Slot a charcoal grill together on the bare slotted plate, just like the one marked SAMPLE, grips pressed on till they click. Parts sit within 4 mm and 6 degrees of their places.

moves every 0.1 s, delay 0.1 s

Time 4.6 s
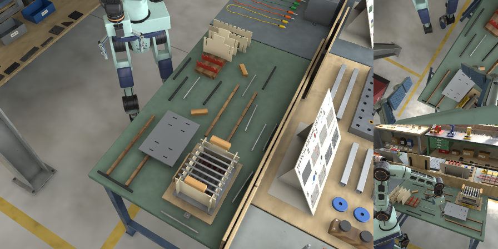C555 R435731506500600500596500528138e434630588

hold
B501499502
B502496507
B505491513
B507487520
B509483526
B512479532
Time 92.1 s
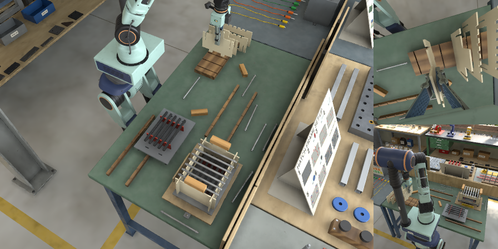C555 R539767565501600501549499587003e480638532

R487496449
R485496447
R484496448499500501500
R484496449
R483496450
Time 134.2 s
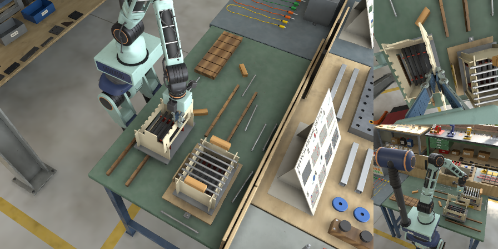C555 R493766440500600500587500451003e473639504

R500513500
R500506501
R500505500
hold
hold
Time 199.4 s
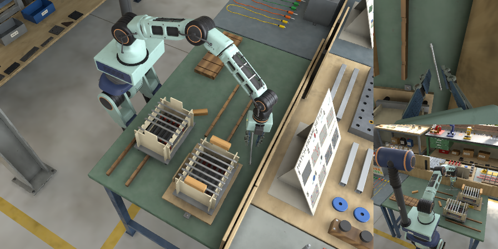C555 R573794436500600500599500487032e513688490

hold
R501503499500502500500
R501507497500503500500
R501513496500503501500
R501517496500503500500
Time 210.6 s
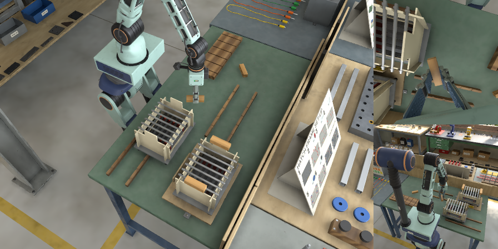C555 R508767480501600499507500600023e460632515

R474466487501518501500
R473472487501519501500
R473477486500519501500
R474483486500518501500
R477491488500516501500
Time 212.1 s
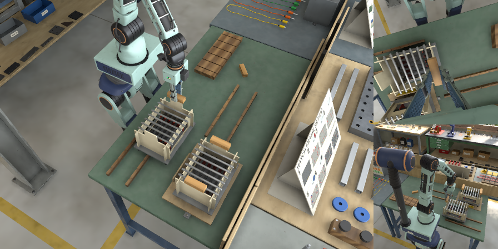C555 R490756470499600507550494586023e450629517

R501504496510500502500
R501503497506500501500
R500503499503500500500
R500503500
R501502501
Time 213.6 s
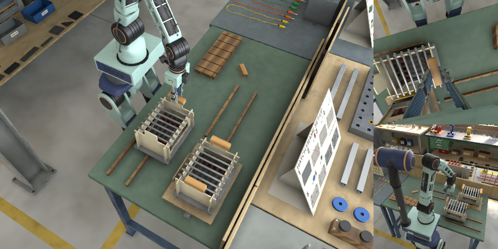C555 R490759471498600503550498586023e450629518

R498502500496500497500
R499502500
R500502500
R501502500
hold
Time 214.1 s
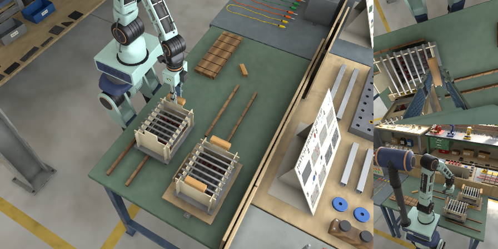C555 R490760471500600500550500586023e449629519

hold
hold
R500504500
R500507500
R500509500
R500510500
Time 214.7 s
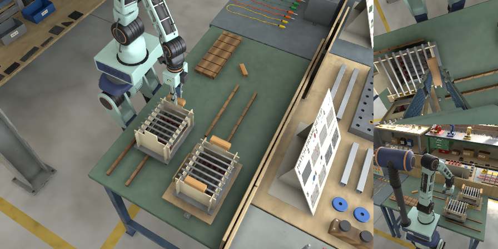C555 R490762471500600500550500586023e450629518

R501510500
hold
R501507500
R501503500
R501501500
R501499500
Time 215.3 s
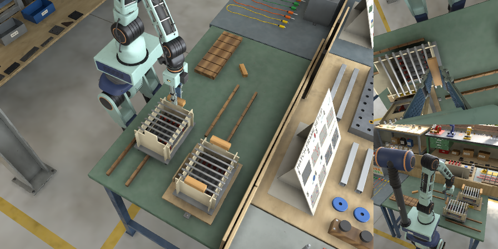C555 R490762471500600500550500586023e450629518

hold
hold
R500498500
R500496500
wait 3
R501500500
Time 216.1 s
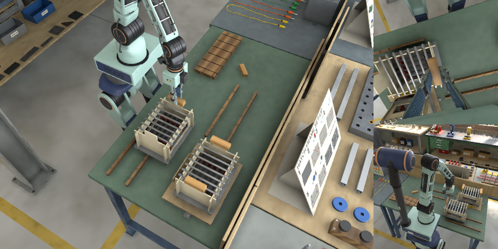C555 R490762471500600500550500586023e450629518

R501502500500500500511
hold
hold
hold
R499499501
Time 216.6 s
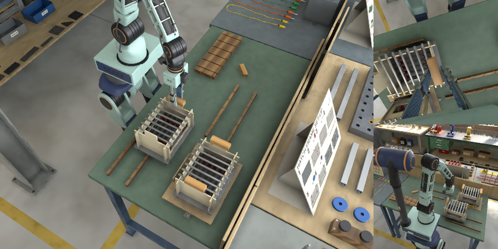C555 R490762471500600500550500586034e450629518

R499492500
R500482500
R502468502
R507461506501502500510
R520477516501505500500
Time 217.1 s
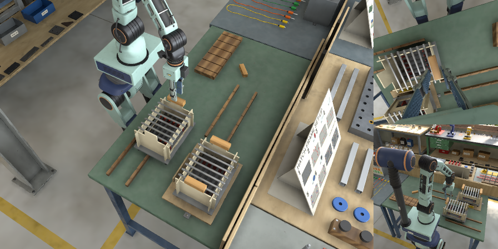C555 R491750472501600500551500586036e442628524

R534500525500508500500
R541513531500510500500
R541516533500511500500
R538516533501510500500
R538516533501510499500
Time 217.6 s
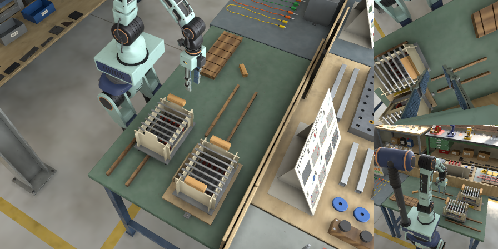C555 R511754488500600499565501576044e452629522

R538517534501510499500
R537517535500510499500
R537517535500510499500
R537517536501510499500
R536517535501510499500
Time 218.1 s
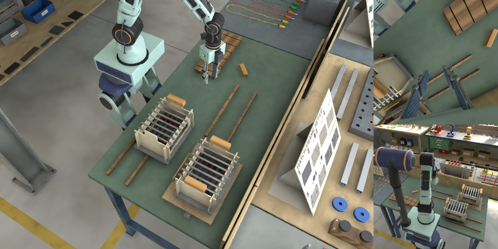C555 R531763507500600500579500562044e468633522

R536516535500510499500
R536516536500510499500
R535517536500510499500
R534517536501510499500
R535517537501510499500
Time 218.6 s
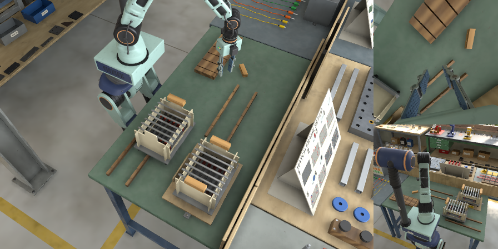C555 R550772526500600500589500545044e486642528

R534517536500510499500
R534517536500510499500
R535517536501510499500
R535517537501509499500
R531520534500509499500
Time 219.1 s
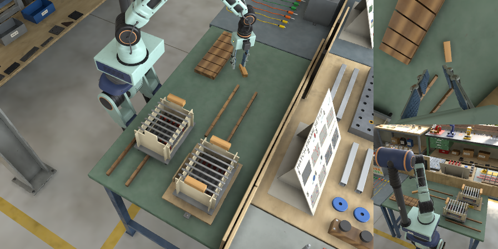C555 R569782546499600500596500528044e502655539

R527522530500508499500
R517522518500505499500
R507519506
R501511501
R501503500
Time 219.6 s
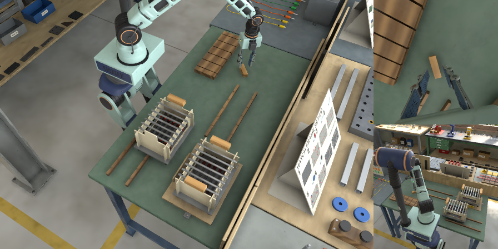C555 R577792555500600500598500520044e510666545

hold
hold
hold
R499505499
R499511499500500501500
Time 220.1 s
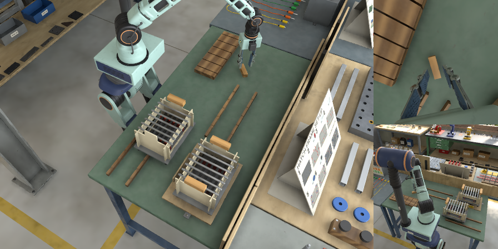C555 R577792555500600500598500520044e510666545

R499518500
R499520500
R499517500
R500511500
R501505500
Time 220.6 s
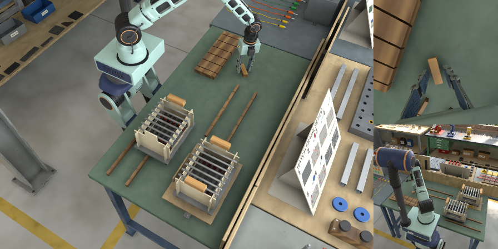C555 R576801555499600500598501520044e513671545

R500502500
hold
R500500500500500500460
R500499500500500500460
R500500500500500500460
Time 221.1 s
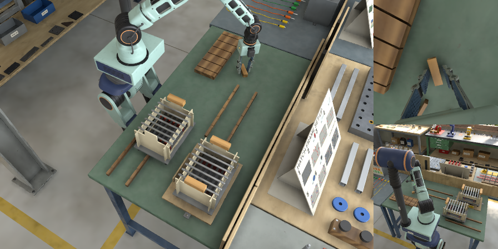C555 R576801555499600500598501520030e513671545

hold
hold
hold
R500495500
R500486500
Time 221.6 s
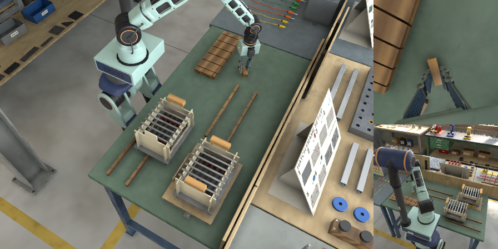C555 R576801555499600500598501520023e513671545

R498473499
R496459496
R492451491500498500500
R487450485500497501500
R481453478500496501500
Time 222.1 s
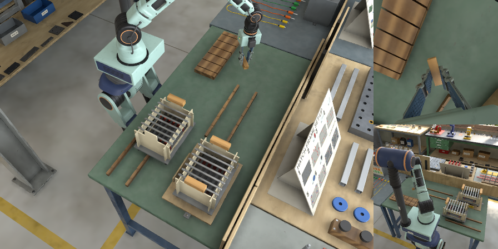C555 R573779551500600500597500523023e503657542

R476461472500495501500
R470468467500494501500
R467477463500493501500
R465483460500492501500
R464489459500492501500
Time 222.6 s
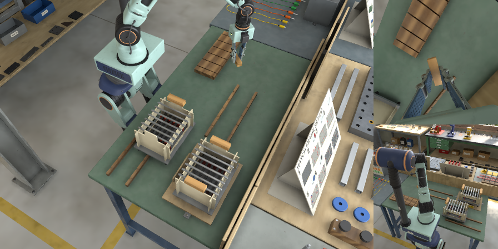C555 R557763533500600501594499534023e486642532

R463492459500492501500
R463493458499492501500
R463493458499492501500
R464493459500492501500
R464493459500493501500
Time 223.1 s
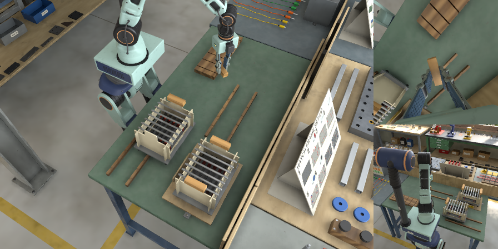C555 R537759511500600501588499548023e470634524

R464493458500493501500
R464493459499492501500
R464493459499492501500
R463493459500492500500
R463493459500492500500
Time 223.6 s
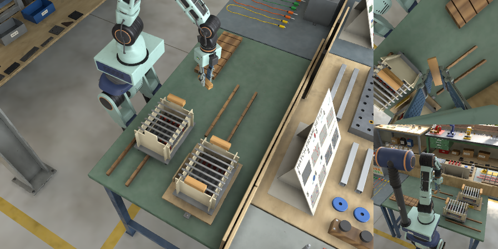C555 R518755488500600501580499560023e457630521

R463492458499492501500
R464493459499493501500
R464493459500493501500
R464493459500492501500
R464492458499492500500
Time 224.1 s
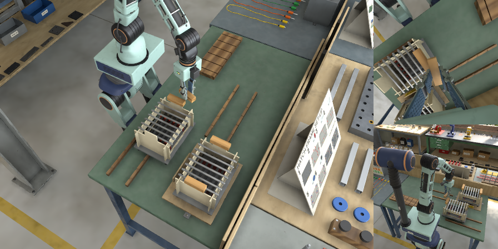C555 R498751465500600501570499571023e451629518

R464493460499492500500
R464493459499492501500
R464493459499492501500
R464493458499492501500
R463493458499492500500
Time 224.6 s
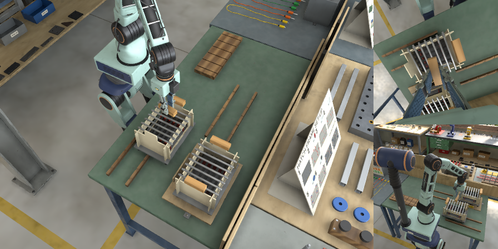C555 R478747443501600500559499581023e450630512

R465501461500493500500
R469513465500494501500
R478521474499495501500
R490522488
R497517497
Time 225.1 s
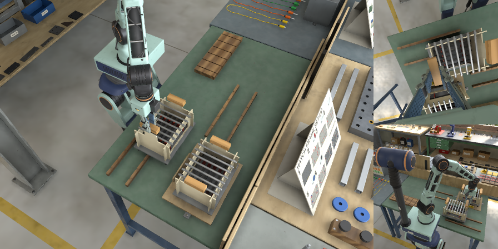C555 R464754427500600501550499586023e454634499

hold
R501502501
hold
hold
R500500499501500498500
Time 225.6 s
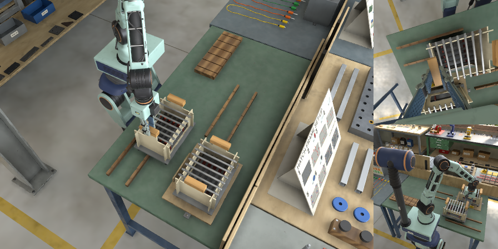C555 R464756428500600500550500586023e455635498

R499501499502500495500
R498502499503500491500
R497503499503500488500
R497503499502500490500
R498502499502500493500
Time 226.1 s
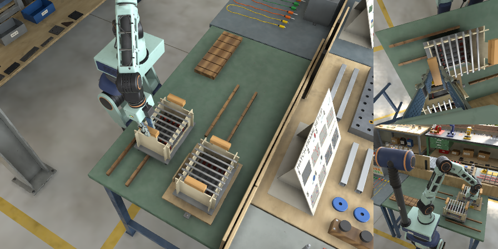C555 R463757427515599504549488586023e451636494

R499502500
R500503500
R501502502
R502501503
R502501504
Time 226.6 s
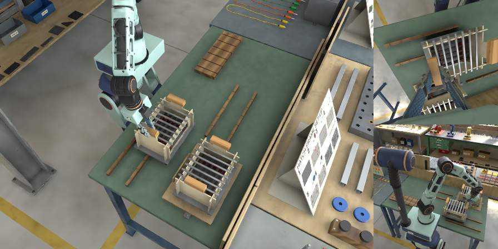C555 R464758428518598506549486586023e450636493

R502500504
R503500504499500500500
R504501504499500501500
R505501502498500504500
R505502500497501506500
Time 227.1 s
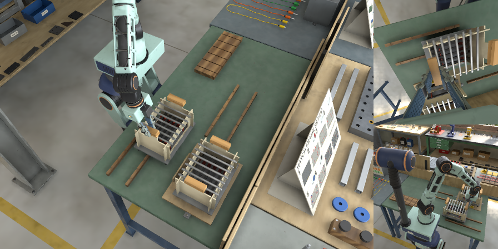C555 R464758428515599502549491587023e451635496

R505502499496501508500
R504502498497500509500
R503502497499500507500
R503502497501500504500
R501502498
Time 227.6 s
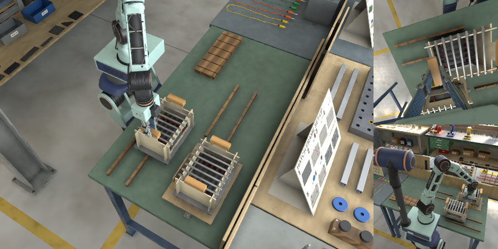C555 R465760427501600499550500587023e456636497

R501503500
hold
hold
hold
R500504499
R500507499
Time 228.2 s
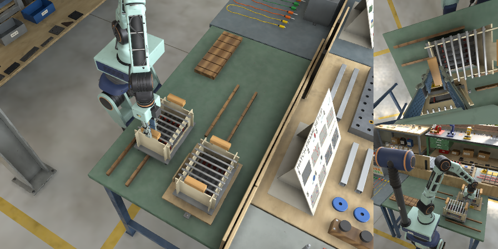C555 R465760428501600499550500587023e456636496

R500510500
R501510501
R501511501
hold
R501506500
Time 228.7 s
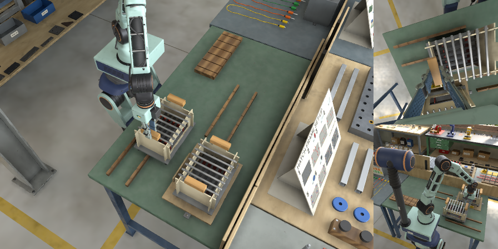C555 R465762427501600499550501587023e456636495

R501503501
R501501501
R501499501
hold
R501499500
hold
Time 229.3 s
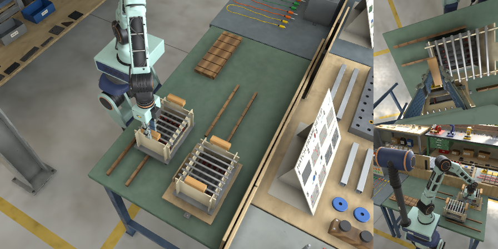C555 R465762427501600499550501587023e456636496

hold
R501497500
R501496500
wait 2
R500499500
R500502500501500499511
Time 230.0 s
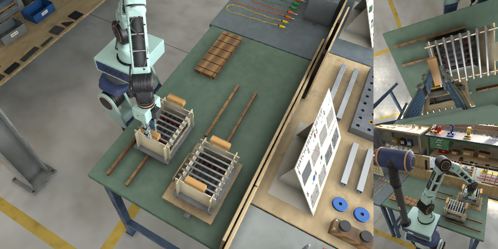C555 R465762427500600499550501587023e456636496

hold
hold
R500501501
R500499501
R500491500
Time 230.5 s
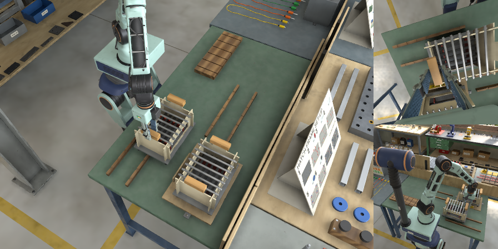C555 R465762427501600500550500587034e456636495

R500481500
R500466500
R500453500500500500540
R500448500500500500540
R499449500500500500540
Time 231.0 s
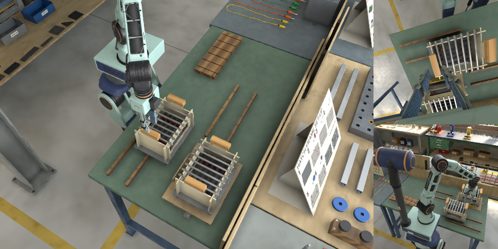C555 R465742427501600499550500587045e451632505

R500460500501500500540
R500473500501500501540
R500488500501500501540
R500497500500500500540
R500500500500500500538
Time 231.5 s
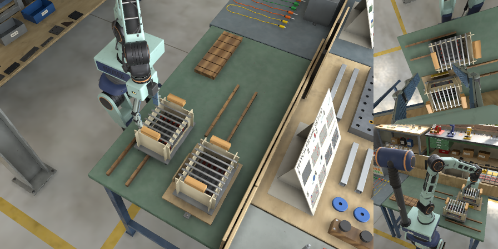C555 R465730427501600499550500587114e448630509

R500500500
hold
hold
hold
hold
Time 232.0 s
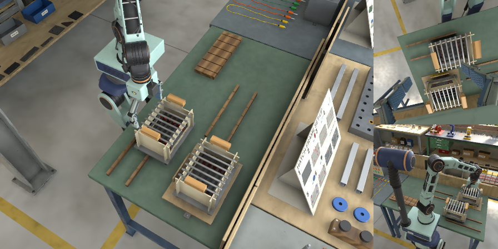C555 R465730427501600499550500587138e448630509

hold
hold
hold
hold
hold
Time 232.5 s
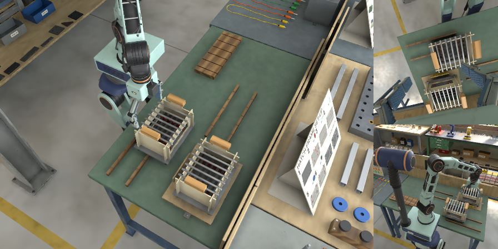C555 R465730427501600499550500587138e448631509

done
